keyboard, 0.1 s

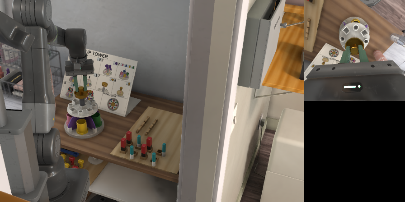R -281 927 1518, 0 100 0, -98 0 -18, 23. Base. Camera 1126, 1 55 84, 100 -1 0

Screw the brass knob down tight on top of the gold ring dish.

> z10
